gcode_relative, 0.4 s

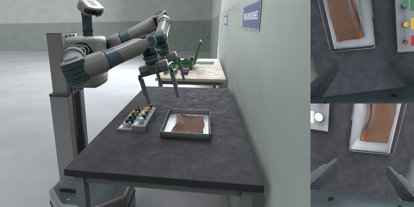R 565 -398 209, 27 0 -96, 96 1 27, 128. L 564 -5 208, 28 -1 -96, -96 0 -28, 128. Base. Camera 749 -1608 534, -17 95 -28, 98 17 -1

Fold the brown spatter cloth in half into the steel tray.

T1 G91 G1 X-0.6 Y0.1 Z0.3
T2 G91 G1 X0.5 Y0.0 Z0.6
